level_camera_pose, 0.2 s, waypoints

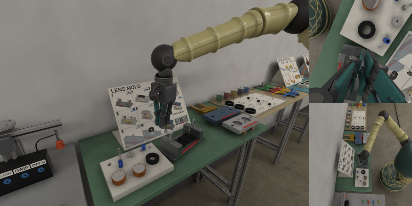R 27 288 515, -2 100 0, -69 -1 73, 7. Camera 475, -1 38 92, 100 2 0
R507572379498600500431499573007

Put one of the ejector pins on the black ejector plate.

R518573386499600500431500573000
